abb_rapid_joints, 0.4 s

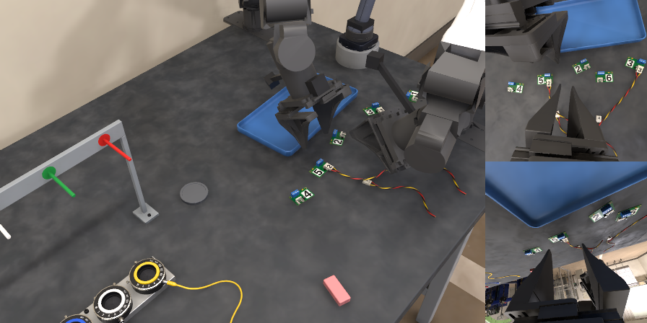R joints 54 47 56 50 69 -25, 339 163 56, -5 56 -83, -99 7 10, 52. L joints -17 -1 130 57 52 59, 292 229 78, 9 -61 -78, -97 13 -21, 18. Camera 871 606 652, -45 -56 -69, -74 67 -5
T_ROB_R: MoveAbsJ [54.2,47.0,56.3,49.6,68.7,-24.9], vmax, fine, tool0;
T_ROB_R: g_MoveTo 51.9;
T_ROB_L: MoveAbsJ [-16.7,-0.6,130.0,57.0,52.1,59.5], vmax, fine, tool0;
T_ROB_L: g_MoveTo 17.8;

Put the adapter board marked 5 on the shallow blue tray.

T_ROB_R: MoveAbsJ [54.1,51.6,50.0,50.5,67.5,-35.3], vmax, fine, tool0;
T_ROB_L: MoveAbsJ [-24.2,1.2,134.9,56.0,42.2,67.2], vmax, fine, tool0;
